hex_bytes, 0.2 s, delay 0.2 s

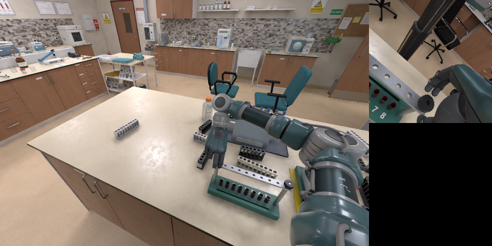R 133 467 398, -1 100 0, -29 0 -96, 41, tips 15 18 125, 24 75 126, 6 75 125, -10 40 66, -21 39 60. Base. Head -29 35. Camera 658, 0 58 81, 100 0 0

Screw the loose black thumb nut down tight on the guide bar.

8037FF8097FB7FE81BA8B7FE85980080079F8008057BA80D800800800800800800800800800800800
